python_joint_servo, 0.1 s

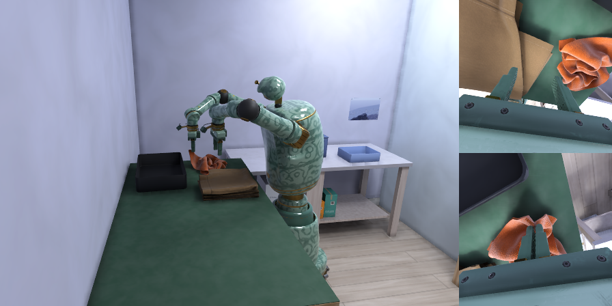R joints 129 35 -124 91 -94 86 -148, 565 -219 98, -1 -1 -100, -17 -99 1, 3. L joints 135 23 -110 108 -85 81 -117, 455 40 170, -1 -13 -99, 17 -98 13, 61. Torso joints 212. Base. Camera 689 1661 677, -17 -94 -30, -98 18 1
right.servo_j([2.252, 0.609, -2.169, 1.593, -1.634, 1.497, -2.592])
right.gripper.move(0.003)
left.servo_j([2.358, 0.396, -1.917, 1.885, -1.482, 1.413, -2.044])
left.gripper.move(0.061)
torso.move(0.212)
base.move(0.000, 0.000, 0.000)

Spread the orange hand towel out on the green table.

right.servo_j([2.298, 0.610, -2.157, 1.604, -1.619, 1.545, -2.527])
